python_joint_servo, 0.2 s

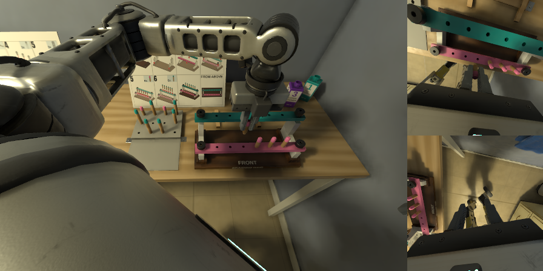R joints 95 59 -82 130 -80 98 100, 326 -203 232, 0 0 -100, -47 -88 0, 42. L joints 85 37 -83 113 88 -96 114, 389 116 177, 0 1 -100, 62 -78 -1, 12. Torso joints 465. Base. Head 37 53. Camera 100 44 490, 48 37 -79, 60 -80 0
right.servo_j([1.666, 1.029, -1.432, 2.271, -1.392, 1.709, 1.748])
right.gripper.move(0.042)
left.servo_j([1.479, 0.652, -1.440, 1.973, 1.535, -1.675, 1.986])
left.gripper.move(0.012)
torso.move(0.465)
base.move(0.000, 0.000, 0.000)
head.move(0.645, 0.918)

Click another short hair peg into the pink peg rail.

right.servo_j([1.661, 1.031, -1.434, 2.274, -1.397, 1.705, 1.748])
left.servo_j([1.418, 0.625, -1.502, 1.950, 1.448, -1.599, 1.990])
left.gripper.move(0.000)
torso.move(0.467)
